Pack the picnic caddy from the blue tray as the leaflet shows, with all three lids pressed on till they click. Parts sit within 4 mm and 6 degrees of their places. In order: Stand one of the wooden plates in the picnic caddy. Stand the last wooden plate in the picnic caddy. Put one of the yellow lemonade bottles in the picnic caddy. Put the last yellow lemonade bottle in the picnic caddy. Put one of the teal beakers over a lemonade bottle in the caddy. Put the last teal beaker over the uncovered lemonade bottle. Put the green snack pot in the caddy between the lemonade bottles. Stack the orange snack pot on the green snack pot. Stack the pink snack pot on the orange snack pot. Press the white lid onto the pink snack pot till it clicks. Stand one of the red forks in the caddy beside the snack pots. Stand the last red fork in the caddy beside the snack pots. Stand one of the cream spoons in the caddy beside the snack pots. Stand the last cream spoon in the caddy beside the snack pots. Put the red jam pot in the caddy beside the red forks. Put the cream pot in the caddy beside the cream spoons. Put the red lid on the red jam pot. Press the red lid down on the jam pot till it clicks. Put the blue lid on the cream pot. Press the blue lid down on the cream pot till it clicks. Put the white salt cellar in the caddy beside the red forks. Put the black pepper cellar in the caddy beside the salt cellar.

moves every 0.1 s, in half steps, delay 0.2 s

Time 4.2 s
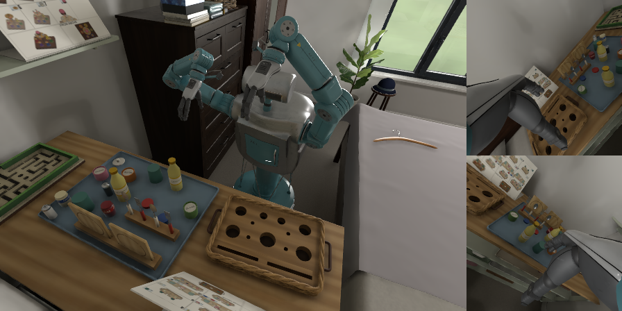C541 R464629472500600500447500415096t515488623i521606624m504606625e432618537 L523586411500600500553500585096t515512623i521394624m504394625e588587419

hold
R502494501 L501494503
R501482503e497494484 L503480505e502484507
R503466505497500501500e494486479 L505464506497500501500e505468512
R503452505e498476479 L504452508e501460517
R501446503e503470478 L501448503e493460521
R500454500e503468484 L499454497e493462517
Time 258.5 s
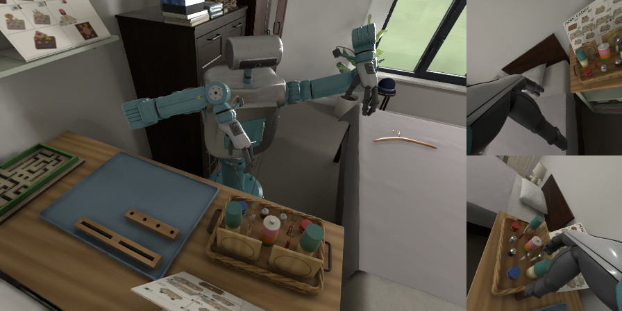C541 R513624390500600500557500418080t515499624i521594626m504594625e430600417 L618594438500600500476500597096t515512623i521394624m504394625e650595499

hold
hold
hold
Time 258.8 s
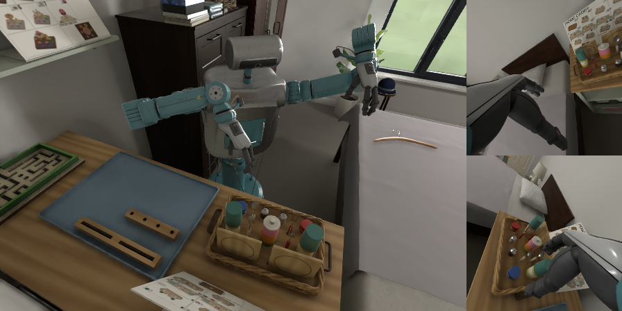C541 R513624390500600500557500418080t515499624i521594626m504594625e430600417 L618594438500600500476500597096t515512623i521394624m504394625e650595499

done
